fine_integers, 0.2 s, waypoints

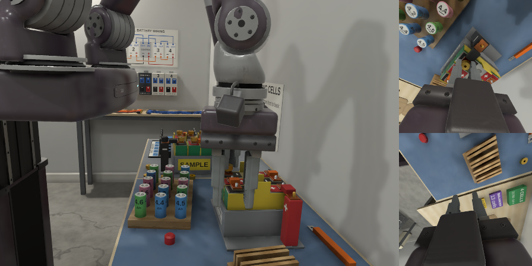R 336 -269 179, 0 0 -100, 100 -10 0, 32. L 376 18 134, 0 0 -100, 85 52 0, 20. Base. Camera 263 -639 349, 6 98 -21, 100 -5 3
33550,-26874,17882,-23276,-21070,38,3233,37562,1837,13402,15335,27416,-62,2018,0,0,0

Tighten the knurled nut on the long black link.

33564,-26870,17878,-23274,-21069,36,3233,37632,1859,13425,13884,28191,-58,40,6,-3,0
